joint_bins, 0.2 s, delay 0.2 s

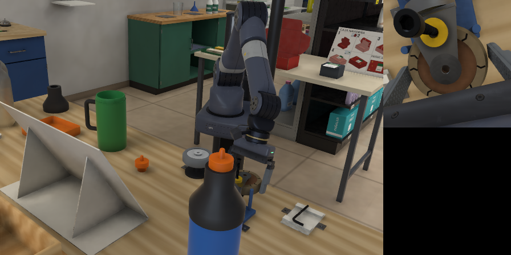R joints -22 51 71 -17 47 55, 620 173 871, 28 -12 -95, -39 -92 0, 109. Torso joints 478. Base. Camera 1564 264 1438, -88 -24 -40, -28 96 5

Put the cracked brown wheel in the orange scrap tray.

127 127 130 127 127 130 208 128 128 128 128
